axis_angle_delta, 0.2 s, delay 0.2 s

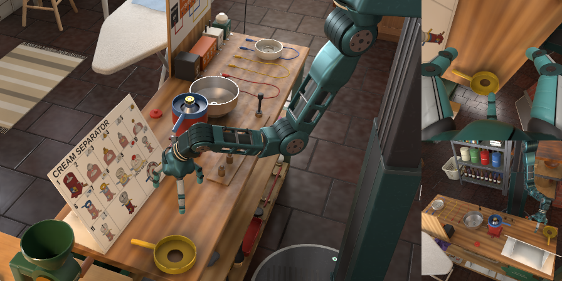R 506 129 133, 0 -1 -100, -96 27 0, 134, tips 0 -76 153, 65 38 153, -65 37 153. Base. Camera 309 1237 1290, 7 -76 -65, -99 -11 1

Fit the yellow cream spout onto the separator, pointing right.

position: -0.5 9.3 -4.0; rotation: 0.03 0.02 1.00 11.1; gripper: 13.3; thumb: 0.0 0.0 0.0; index: 0.0 0.0 0.0; middle: 0.0 0.0 0.0
base: 0.0 0.0 0.0
